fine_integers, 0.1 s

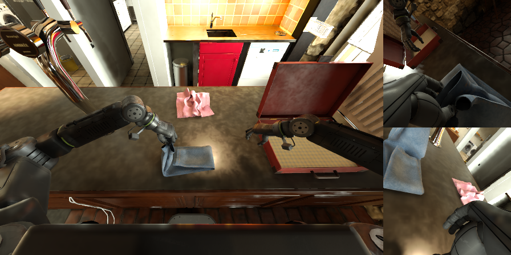R 445 -288 133, 0 0 -100, 64 77 0, 40, tips 12 13 104, 17 66 105, 3 66 105, -11 66 102, -23 68 92. L 414 105 170, 0 11 -99, -4 99 11, 0, tips 18 -42 101, 22 -56 105, 4 -54 105, -10 -45 100, -23 -52 92. Base. Head 0 52. Camera 129 -1 636, 61 0 -79, 0 -100 0
44546,-28778,13312,-10625,-29559,-47,4013,1241,1317,10433,1750,6596,10499,329,6585,10478,-1068,6642,10241,-2323,6754,9204,41396,10525,17014,578,-31337,-1665,16,1773,-4222,10052,2153,-5644,10508,355,-5352,10477,-966,-4534,10029,-2313,-5151,9192,0,0,0,10,9062

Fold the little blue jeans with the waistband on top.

44568,-28809,13292,-10626,-29562,-46,4002,1228,1326,10433,1780,6674,10487,332,6572,10474,-1066,6658,10244,-2326,6681,9192,41322,10059,16961,577,-31326,-1659,0,1877,-6987,8026,1681,-3238,9507,401,-4299,10045,-958,-4514,9998,-2308,-5139,9194,6,4,0,12,9060
